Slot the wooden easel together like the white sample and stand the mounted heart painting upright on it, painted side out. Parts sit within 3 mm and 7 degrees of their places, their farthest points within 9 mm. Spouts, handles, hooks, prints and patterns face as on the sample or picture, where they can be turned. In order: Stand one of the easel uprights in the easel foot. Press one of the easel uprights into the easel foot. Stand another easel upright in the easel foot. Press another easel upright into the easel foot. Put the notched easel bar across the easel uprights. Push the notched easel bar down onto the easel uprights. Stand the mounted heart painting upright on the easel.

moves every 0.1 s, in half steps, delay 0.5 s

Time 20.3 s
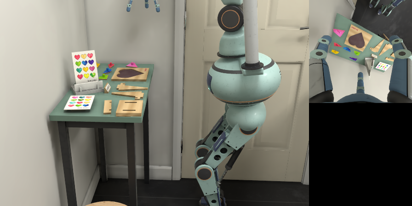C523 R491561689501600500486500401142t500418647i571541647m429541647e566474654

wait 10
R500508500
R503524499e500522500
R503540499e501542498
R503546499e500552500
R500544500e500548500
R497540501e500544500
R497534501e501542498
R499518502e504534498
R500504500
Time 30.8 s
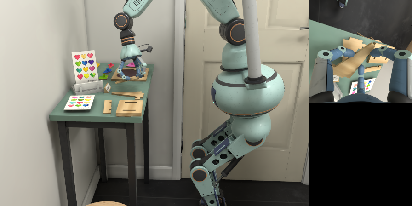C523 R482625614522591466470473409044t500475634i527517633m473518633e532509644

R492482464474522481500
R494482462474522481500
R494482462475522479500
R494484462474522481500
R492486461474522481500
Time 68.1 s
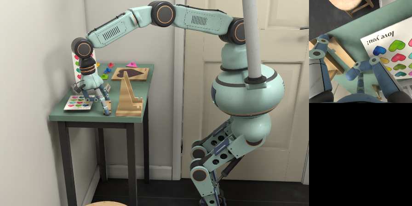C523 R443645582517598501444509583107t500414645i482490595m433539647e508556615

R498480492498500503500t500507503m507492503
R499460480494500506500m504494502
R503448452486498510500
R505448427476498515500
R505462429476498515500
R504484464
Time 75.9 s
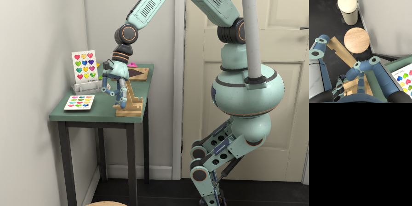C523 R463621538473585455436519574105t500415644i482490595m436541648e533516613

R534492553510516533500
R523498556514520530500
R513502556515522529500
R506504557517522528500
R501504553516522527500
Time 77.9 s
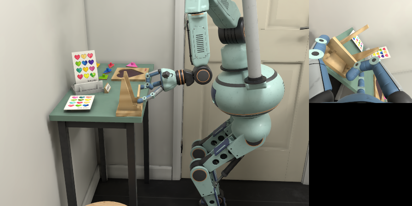C523 R486619578402518503494453588105t500415644i482490595m436541648e543522592

R500508500499502497500
R498510499498502496500
R498510499498502496500
R500512500498502496500
R500512500
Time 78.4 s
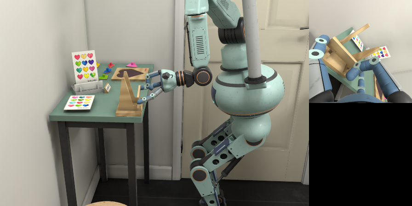C523 R486620578402517504495453588105t500415644i482490595m436541648e542523591

R498510499499500497500
R498510499
R500512500
R500512500
R500512500
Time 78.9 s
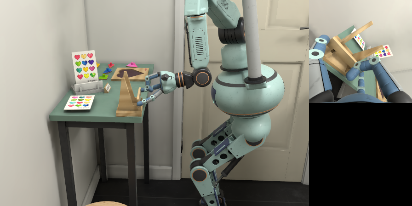C523 R486623578402520505495454589105t500415644i482490595m436541648e542524590

hold
R500500500
hold
hold
hold
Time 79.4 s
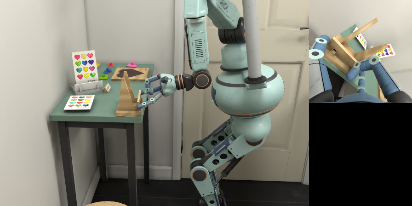C523 R486625578402521505495455589104t500415645i482490595m438542648e541526589

hold
R499500502
Rt500494497m498501500
Rt500484491m490506496
Rt500482489m487508494
Rt500488492m486507493
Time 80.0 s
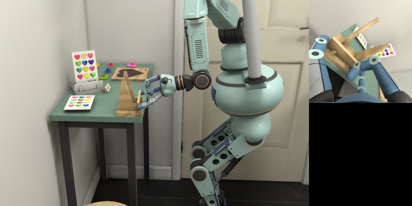C523 R486626578402521505495454589104t500415644i482490595m438542648e541526589

Rt500499500m488503495
Rt500506505m492500497
Rt500507505
Rt500503502m499498499
Rt500499500
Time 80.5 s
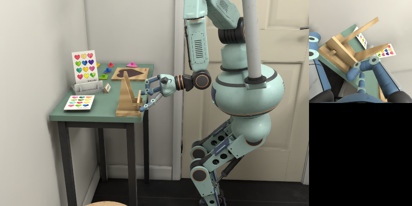C523 R486626578402521505495454589123t500399635i482490595m428548645e541526589

Rt500499500
Rt500498500m499500500
Rt500498499
Rt500499499
R501498498t500515507i507504518m515491507
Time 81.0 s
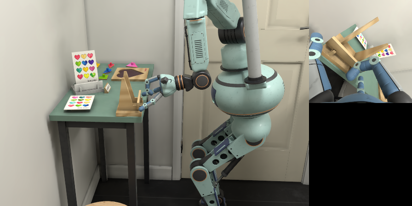C523 R486626578402521505495454589125t500403639i482490595m419548641e541526589

R513492494496498495500t500530509i545526549m521487507
R528484487492494490500i561535548
R525480480489490481500t500524502m512493501
R514482475486486474500t500520500m510495500
R505484474484482473500t500518500m509495500
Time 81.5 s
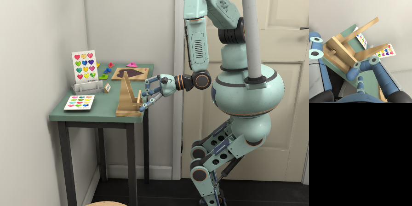C523 R486626578402521505495454589127t500401638i482490596m418547641e541526589

R499486476485482471500t500509500m510495500
R496484481486480470500t500504500m510495500
R495482482486478470500t500500499m509495500
R493482493488478471500m504498500
R493482500491478470500t500497500m499500500
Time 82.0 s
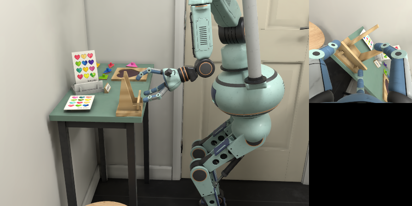C523 R491622573407536494480465592098t500442647i541524647m443533647e546516595

R492480509492478468500t500504500i494497499m506496499
R492478516495478468500t500502501i500501500m502499500
R492476523497480467500t500508499i493496499m508495499
R493476529500484467500t500501500i503502500m499501500
R494476534507490464500t500499500m498501500
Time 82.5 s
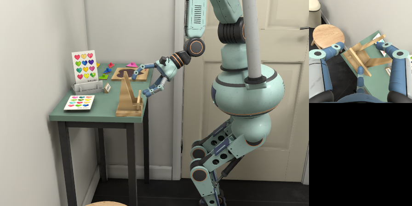C523 R490618568423558472456484589087t500448646i543525647m455527647e550503614

R494478532511498464500
R494484517514502464500i502501500
R492494505516506468500
R486508503524512475500
R477520502528514483500
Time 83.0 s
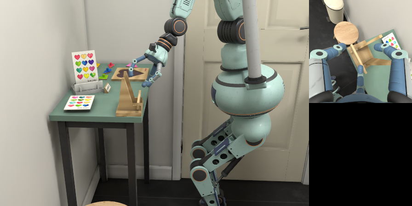C523 R489613573449576460440503580079t500452646i540524646m459524646e557494633

R469532499531516489500
R467542495532516495500
R474544492524512499500
R482540491516506501500
R492528495509502501500
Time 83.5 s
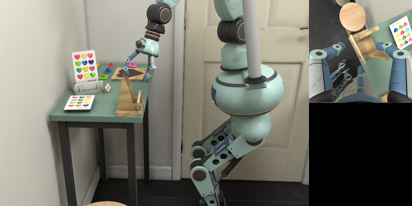C523 R487611578471593476446505584084t500450647i543525646m456525647e556494634

R497518498
hold
R500504500
hold
hold
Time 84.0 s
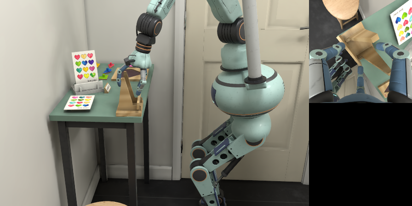C523 R480622577473596500455487588084t500450647i543525646m456525647e545503622

hold
R503508502502500501500
R506516502
R504518501
R500518500
R497520501
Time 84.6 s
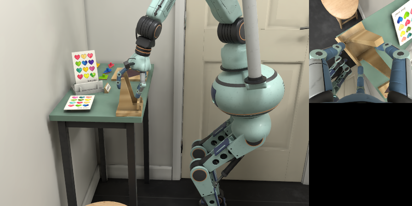C523 R480624577473596501455487588084t500450647i543525646m456525647e543504621

R497522501
R497524501t500499500
R497524501
R497528501m499499501
R497534501
